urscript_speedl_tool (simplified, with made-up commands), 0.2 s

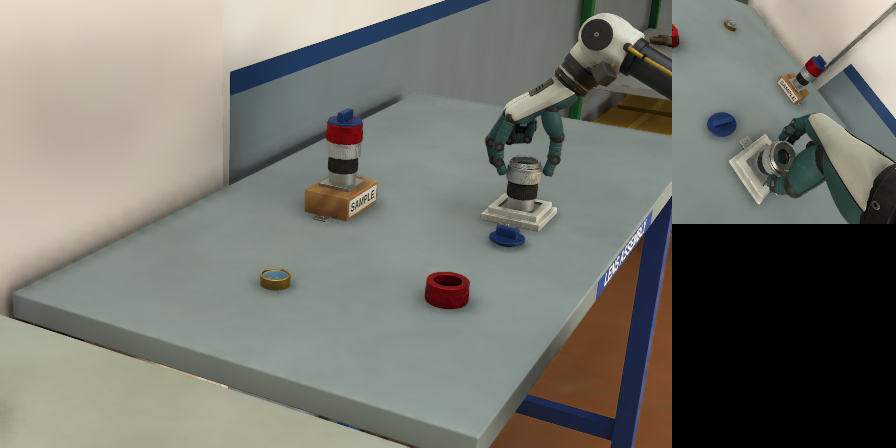R 310 492 1535, 1 100 1, -100 1 9, 55, tips 15 12 124, 24 82 125, 6 82 126, -10 41 66, -22 39 59. Base. Camera 575, 2 36 93, 100 -4 0

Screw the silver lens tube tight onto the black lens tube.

speedl(in_tool([-0.001, 0.000, 0.004, -0.01, -0.01, -1.67]), a=5)
rq_move(108)
set_thumb([0.000, 0.000, 0.000])
set_index([0.000, 0.000, 0.000])
set_middle([0.000, 0.000, 0.000])
set_ring([0.000, 0.000, 0.000])
set_little([0.000, 0.000, 0.000])
set_base([0.000, 0.000, 0.00])
